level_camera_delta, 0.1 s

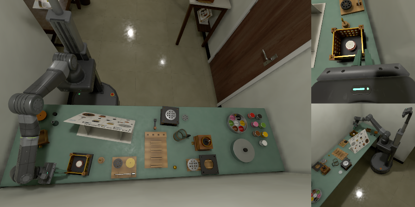R -434 1099 -67, 65 76 -6, -9 0 -100, 9. Base. Camera 2003, 13 92 37, 99 -14 0

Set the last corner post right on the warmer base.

R500507500500500500501 B500500500
